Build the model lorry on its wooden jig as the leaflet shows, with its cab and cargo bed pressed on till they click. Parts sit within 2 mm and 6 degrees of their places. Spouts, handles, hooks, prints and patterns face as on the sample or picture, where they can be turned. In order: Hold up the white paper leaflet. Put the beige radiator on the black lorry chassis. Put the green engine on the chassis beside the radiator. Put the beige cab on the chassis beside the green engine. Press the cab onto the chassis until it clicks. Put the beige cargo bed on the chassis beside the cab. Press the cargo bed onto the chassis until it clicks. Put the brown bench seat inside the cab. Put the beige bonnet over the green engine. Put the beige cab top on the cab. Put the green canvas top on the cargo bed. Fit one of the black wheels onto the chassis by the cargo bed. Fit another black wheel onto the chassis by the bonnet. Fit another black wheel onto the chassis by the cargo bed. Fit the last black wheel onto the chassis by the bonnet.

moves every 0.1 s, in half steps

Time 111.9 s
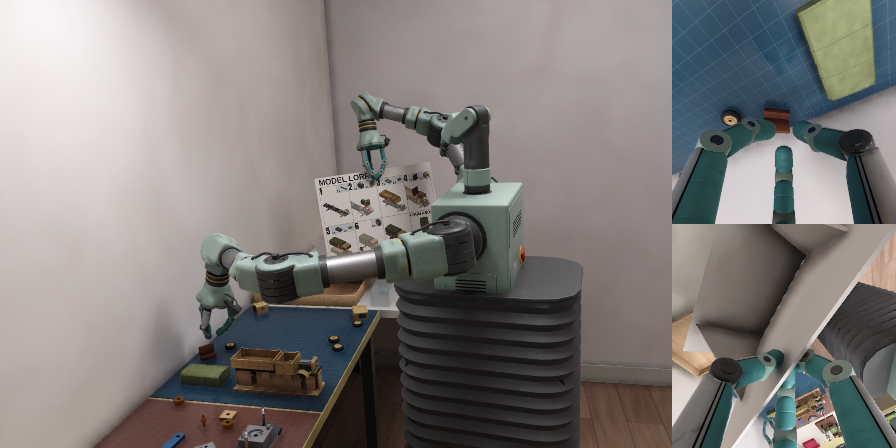C513 R526574750508597475531474408000t500492646i505505646m495505646e583539738 L408648620475595518481513403020t500518646i516491646m484491646e467593552

L459528559537392488500
L465530551537400488500
L475528542533412490500
L484528531529426492500
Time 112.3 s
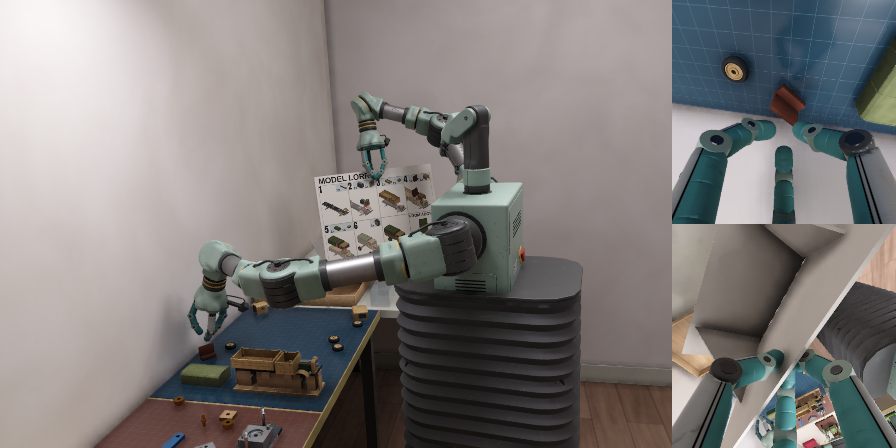C513 R526574750508597476531474408000t500492646i505505646m495505646e583539738 L402653628470593521534531411020t500518646i516491646m484491646e468600563

L491528521522446494500
L497526510515466497500
L501520506508482499500
hold
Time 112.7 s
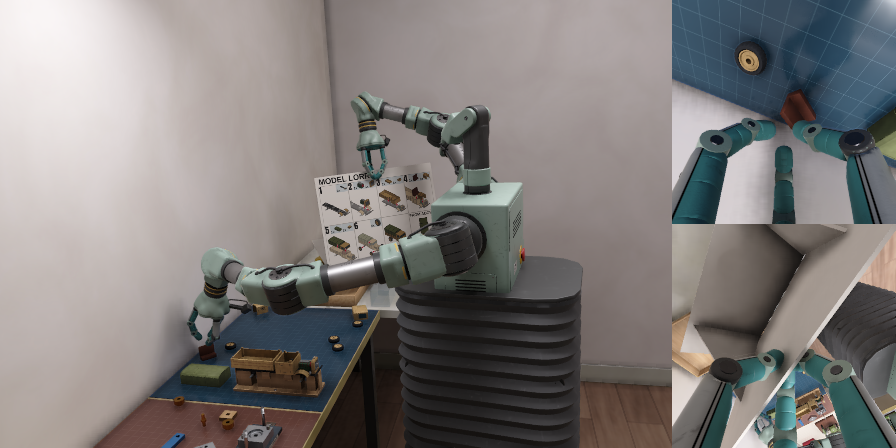C513 R526574750508597476531474408000t500492646i505505646m495505646e583539738 L401657631468592523551537422020t500518646i516491646m484491646e469604565

L501502498
hold
hold
hold
